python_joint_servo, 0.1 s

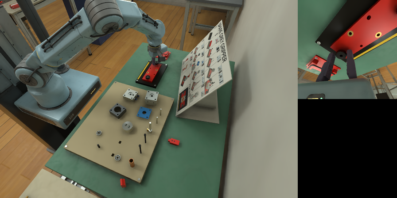R joints -19 53 46 94 -62 62 -85, 442 404 18, 0 0 -100, -50 -87 0, 32. Torso joints 522. Base. Camera 712 -303 602, -26 58 -77, 92 38 -2
arm.servo_j([-0.323, 0.926, 0.799, 1.638, -1.090, 1.088, -1.489])
arm.gripper.move(0.032)
torso.move(0.522)
base.move(0.000, 0.000, 0.000)

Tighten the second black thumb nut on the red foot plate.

arm.servo_j([-0.284, 0.960, 0.862, 1.627, -1.163, 1.134, -1.897])
